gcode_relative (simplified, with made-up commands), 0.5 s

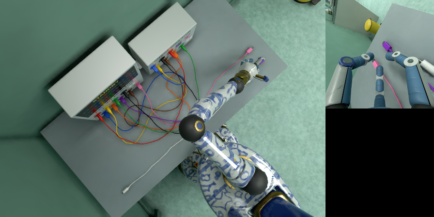R 389 -434 63, 4 -81 -58, 0 58 -81, 31, tips 0 -23 147, 20 12 147, -20 12 147. Base. Camera 454 126 1274, 6 -5 -100, -66 -75 0

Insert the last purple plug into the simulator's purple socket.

G91 G1 X-8.9 Y-8.3 Z-11.6 A0.1 B0.1 C-1.6 S30.7
